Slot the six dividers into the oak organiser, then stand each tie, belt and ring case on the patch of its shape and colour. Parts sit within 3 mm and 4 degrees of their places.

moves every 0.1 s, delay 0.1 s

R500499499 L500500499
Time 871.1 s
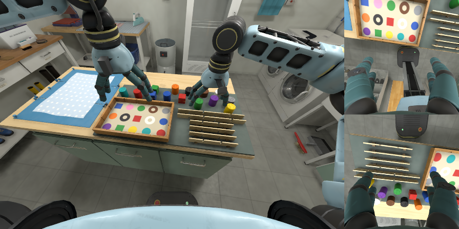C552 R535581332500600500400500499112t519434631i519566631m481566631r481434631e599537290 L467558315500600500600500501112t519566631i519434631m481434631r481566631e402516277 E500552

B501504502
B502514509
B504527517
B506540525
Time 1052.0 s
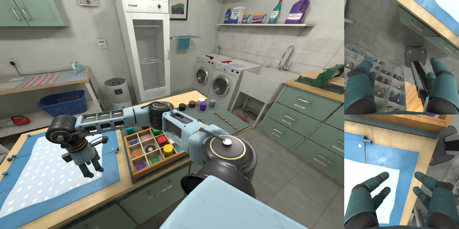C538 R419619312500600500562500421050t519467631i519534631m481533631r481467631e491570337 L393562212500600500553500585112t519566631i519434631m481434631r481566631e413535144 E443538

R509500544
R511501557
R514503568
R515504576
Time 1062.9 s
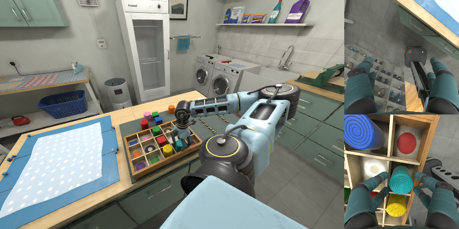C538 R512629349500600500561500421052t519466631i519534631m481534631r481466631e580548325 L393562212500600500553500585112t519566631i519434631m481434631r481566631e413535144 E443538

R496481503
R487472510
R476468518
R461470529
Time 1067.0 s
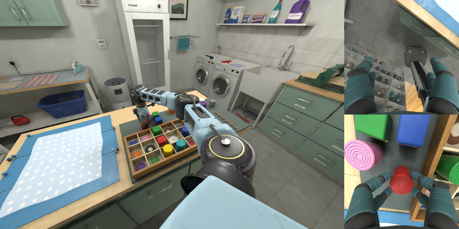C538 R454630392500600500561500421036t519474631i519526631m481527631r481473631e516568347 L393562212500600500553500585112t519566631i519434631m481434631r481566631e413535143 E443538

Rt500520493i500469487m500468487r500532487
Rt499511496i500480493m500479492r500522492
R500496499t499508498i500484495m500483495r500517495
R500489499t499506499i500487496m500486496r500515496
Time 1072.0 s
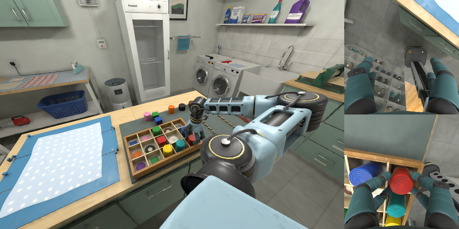C538 R530629358500600500561500421048t519467630i519532630m481532631r481467631e588548315 L393563212500600500553500585112t519566631i519434631m481434631r481566631e412535144 E443538

Rm500503500
Ri500500501
R500498499t500501500i500499500r500501500
R500491499e502503497
R499482500500498500500
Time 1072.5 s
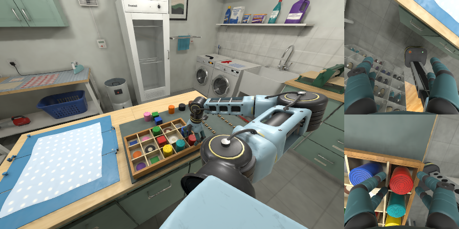C538 R530628358500600500561500421060t518462631i519538631m481538631r481462631e588548315 L393563212500600500553500585112t519566631i519434631m481434631r481566631e412535144 E443538

R495471505500493500500
R488465510500485500500
R478465518500477500500
R469470525500471500500
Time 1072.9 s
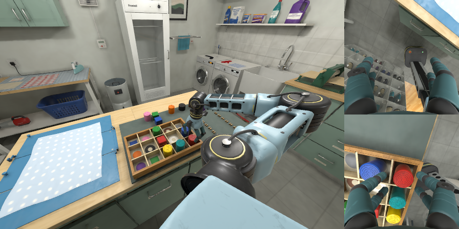C538 R528620360500600500568500426059t518462631i519538631m481538631r481462631e587549316 L393562212500600500553500585112t519566631i519434631m481434631r481566631e412535144 E443538

R462478531500467500500
R459484535500465500500
R456489537501465500500
R455493538501465501500
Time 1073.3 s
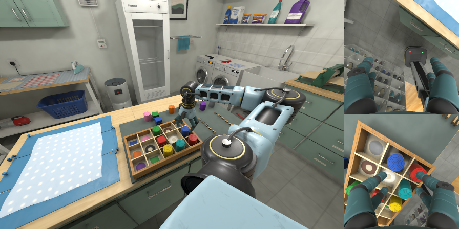C538 R516613370500600499589499454059t518462631i519538631m481538631r481462631e578551329 L393562212500600500553500585112t519566631i519434631m481434631r481566631e412535144 E443538

R453496539501465501500
R452498540501465501500
R450500541501464500500
R449503542501464500500
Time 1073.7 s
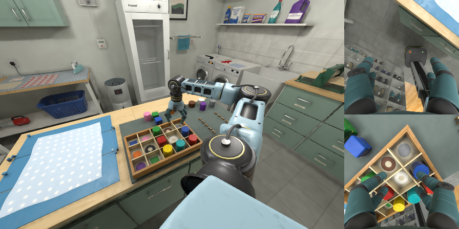C538 R502611382500600499600500490059t518462631i519538631m481538631r481462631e563556341 L393562212500600500553500585112t519566631i519434631m481434631r481566631e413535143 E443538

R448506542501465500500
R449511542501466501500e434512522
R454517538502469501500
R460522533502474501500
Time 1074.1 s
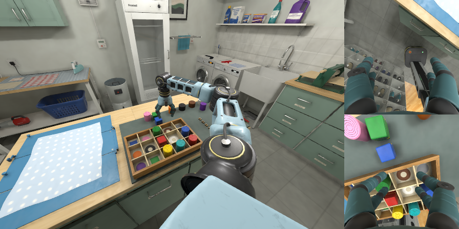C538 R486614395500600498596501527059t518462631i519538631m481538631r481462631e543560348 L393562212500600500553500585112t519566631i519434631m481434631r481566631e413535143 E443538

R472525524502482500500
R482526516
R492520508502496500500
hold
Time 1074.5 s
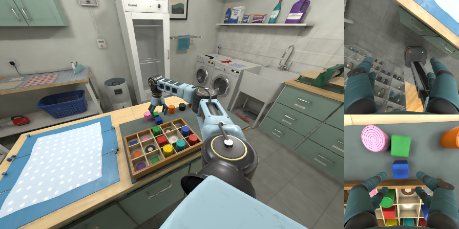C538 R477621403500600498589501546059t518462631i519538631m481538631r481462631e530563349 L393562212500600500553500585112t519566631i519434631m481434631r481566631e413535143 E443538

R500504501
hold
hold
hold
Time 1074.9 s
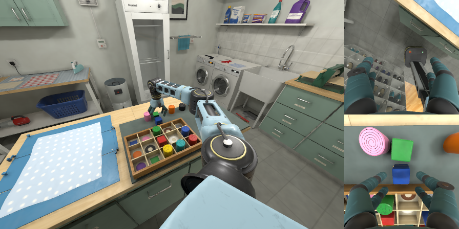C538 R476623404500600500589500546059t518462631i519538631m481538631r481462631e530563349 L393562212500600500553500585112t519566631i519434631m481434631r481566631e413535143 E443538

hold
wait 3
R500506498
R499512498
R499517498
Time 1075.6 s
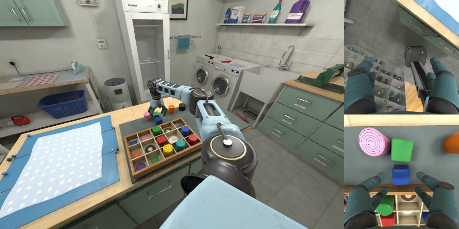C538 R476625404500600500589500546059t518462631i519538631m481538631r481462631e530564349 L393562212500600500553500585112t519566631i519434631m481434631r481566631e413535143 E443538

R500518498
R500516498
R501513498
hold
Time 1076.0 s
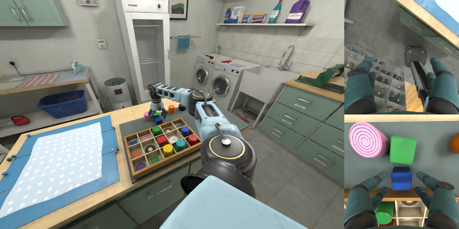C538 R476630404500600500589500546059t518462631i519538631m481538631r481462631e529566349 L393562212500600500553500585112t519566631i519434631m481434631r481566631e413535143 E443538

hold
hold
hold
Rt500505500i500495500m500495500r500506500
Rr500510500
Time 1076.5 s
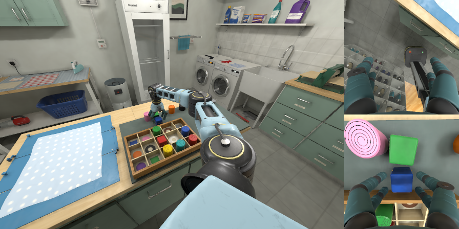C538 R476631404500600500589500546058t518463631i519537631m481537631r481463631e529566349 L393562212500600500553500585112t519566631i519434631m481434631r481566631e413535143 E443538

Rt500505500i500495500m500495500r500505500
Rt500505500i500495500m500495500r500505500
Rt500505500i500495500m500495500r500504500
Ri500495500m500495500
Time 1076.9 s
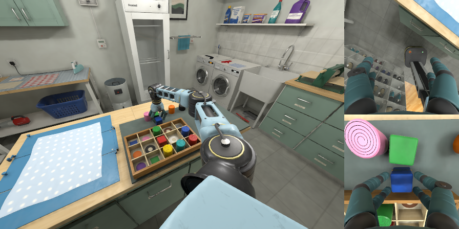C538 R476631404500600500589500546045t518470631i519531631m481531631r481470631e529566349 L393562212500600500553500585112t519566631i519434631m481434631r481566631e413535143 E443538

Rt500506499i500490498m500490499r500511498
Rt500513497i500479495m500479495r500522494
R500498499t500518495i500472491m500472491r500529490
R500493499t500516495i500476492m500476492r500525491
R500485499t500512497i500480494m500480494r500521493
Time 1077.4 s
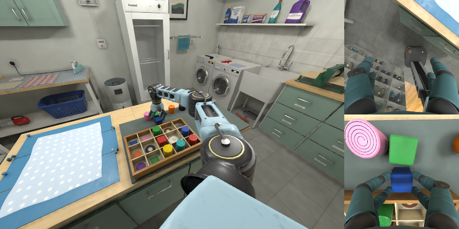C538 R476631404500600500589500546040t518472630i519529631m481529631r481472631e529566349 L393562212500600500553500585112t519566631i519434631m481434631r481566631e413535143 E443538

R499476496t500510498i500483496m500483496r500517495
R496468492t500508498i500485496m500485496r500515496
R489465483t500507499i500486497m500487497r500514497
R482465472i500487497r500513497
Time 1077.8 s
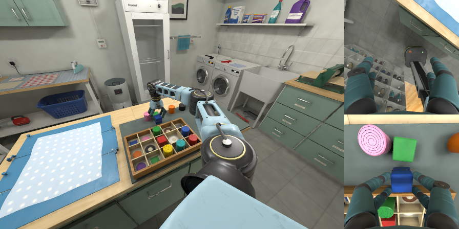C538 R474623402500600500589500546041t518472630i519529631m481529631r481472631e531563349 L393562212500600500553500585112t519566631i519434631m481434631r481566631e413535143 E443538

R472471460
R465477450
R462485446
R461492445
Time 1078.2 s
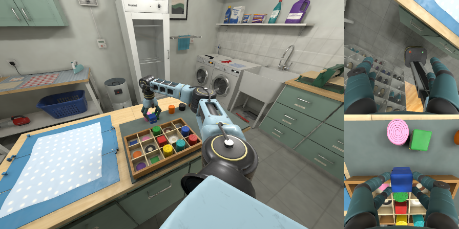C538 R465615389500600501589500546041t518471631i519529631m481529631r481472631e531562349 L393562212500600500553500585112t519566631i519434631m481434631r481566631e413535143 E443538

R460497442
R458501439
R459506440
R461511444
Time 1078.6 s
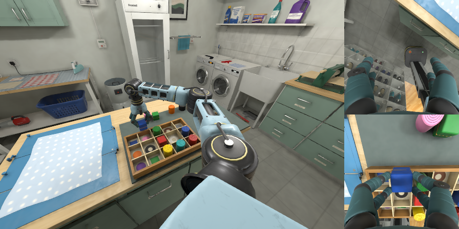C538 R452615371500600501589500546041t518471631i519529631m481529631r481472631e526563349 L393562212500600500553500585112t519566631i519434631m481434631r481566631e413535143 E443538

R469519455
R478525467e483508497
R488530480e487507498
R495531490
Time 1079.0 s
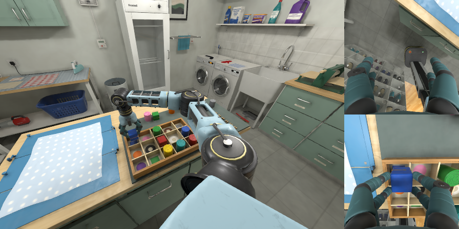C538 R444622359500600500589500546041t518471631i519529631m481529631r481472631e520565349 L393562212500600500553500585112t519566631i519434631m481434631r481566631e413535143 E443538

R499527496
R501521499
R501513500
hold
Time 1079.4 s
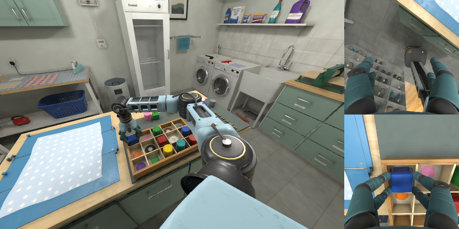C538 R443629358500600500589500546041t518471631i519529631m481529631r481472631e519567348 L393562212500600500553500585112t519566631i519434631m481434631r481566631e413535143 E443538

hold
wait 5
Rt500504500i500494499m500494499r500507499
R501500499t500499500i500499500m500499500r500499500
Rt500498500i500502500m500502500r500498500
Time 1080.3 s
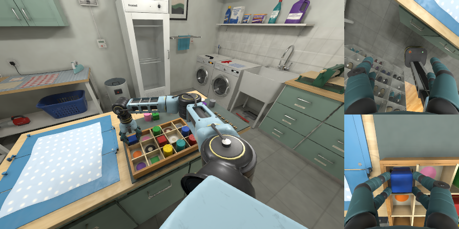C538 R443630358500600500589500546042t518471631i519529631m481529631r481472631e519567348 L393562212500600500553500585112t519566631i519434631m481434631r481566631e413535143 E443538

Rt500496500i500504500m500504500r500496500
hold
hold
Ri500503500r500496500
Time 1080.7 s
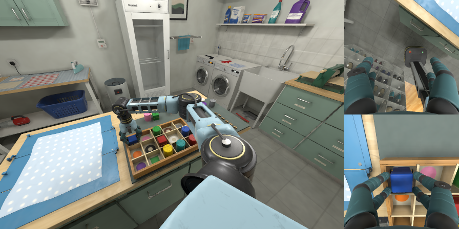C538 R443630358500600500589500546047t518468631i519531631m481532631r481470631e519567348 L393562212500600500553500585112t519566631i519434631m481434631r481566631e413535143 E443538

Ri500503500
R501495500r500497500
R501486500
R501475500
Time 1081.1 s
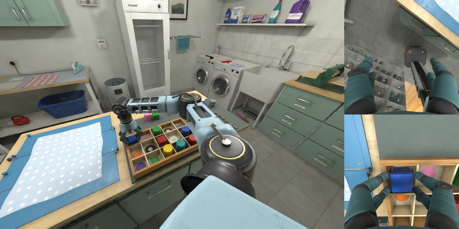C538 R443629358500600500589500546051t518467631i519534631m481533631r481467631e519567348 L393562212500600500553500585112t519566631i519434631m481434631r481566631e413535143 E443538

R501466499i500499500
R501467499i500499500
R501477499500499500500
hold
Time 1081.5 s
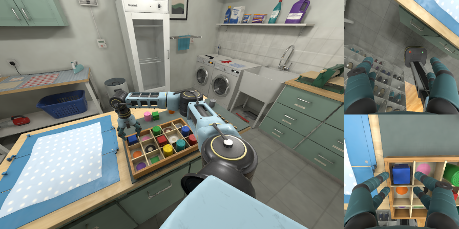C538 R443619358500600500589500546050t518467631i519534631m481533631r481466631e520564349 L393562212500600500553500585112t519566631i519434631m481434631r481566631e413535143 E443538

hold
hold
Rt500499500
R501499499
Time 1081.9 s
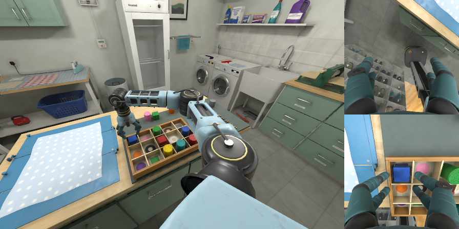C538 R443619358500600500588500547050t518467631i519533631m481533631r481466631e520564349 L393562212500600500553500585112t519566631i519434631m481434631r481566631e413535143 E443538

hold
B498498504
B493493514
B485486527
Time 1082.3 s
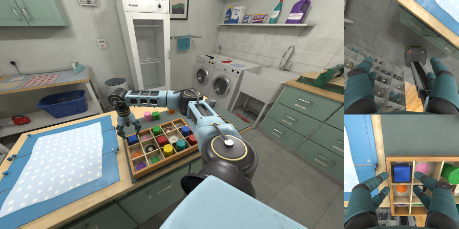C538 R444619358500600500588500547051t518466631i519533631m481533631r481466631e521564349 L394562212500600500553500585112t519566631i519434631m481434631r481566631e414535143 E443538

B478479539
B472472550
B468466561
B464461569
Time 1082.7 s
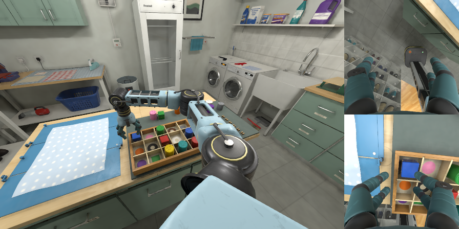C538 R444618358500600500588500547051t518466631i519533631m481533631r481466631e521564349 L394562212500600500553500585112t519566631i519434631m481434631r481566631e414535144 E443538

B461458575
B459456579
B459455581
B459455580
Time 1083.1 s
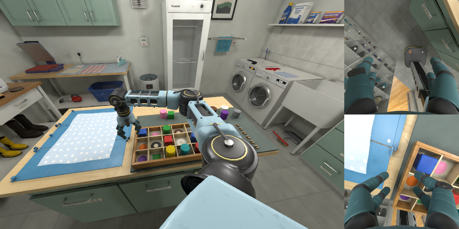C538 R443618358500600500588500547051t518466631i519533631m481533631r481466631e520564349 L393562212500600500553500585112t519566631i519434631m481434631r481566631e413535144 E443538

B460457578
B462460573
B466464566
B470469557
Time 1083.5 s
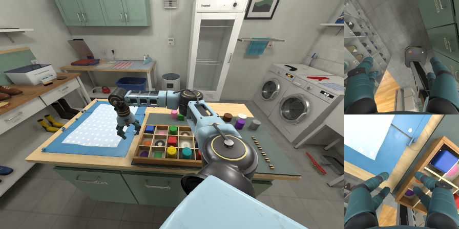C538 R443618358500600500588500547051t518466631i519533631m481533631r481466631e519564349 L393562212500600500553500585112t519566631i519434631m481434631r481566631e412535144 E443538

B475474547
B481481535
B488488522
B495495509
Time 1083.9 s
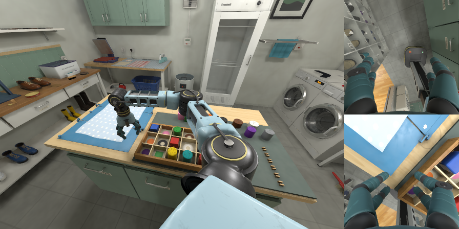C538 R442619358500600500588500547051t518466631i519533631m481533631r481466631e518564349 L393562212500600500553500585112t519566631i519434631m481434631r481566631e412535144 E443538

hold
hold
hold
hold
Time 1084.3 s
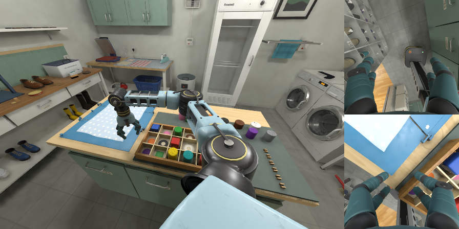C538 R443619358500600500588500547051t518466631i519533631m481533631r481466631e520564349 L393562212500600500553500585112t519566631i519434631m481434631r481566631e414535143 E443538

hold
hold
hold
hold
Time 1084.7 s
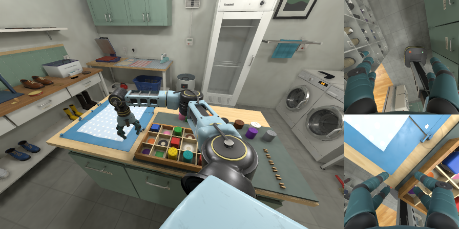C538 R443618358500600500588500547051t518466631i519533631m481533631r481466631e519564349 L393562212500600500553500585112t519566631i519434631m481434631r481566631e413535143 E443538

R512499504500503500500i500501500m500501500
R526499509500506500500
R542499515500509500500
R553500520500511500500
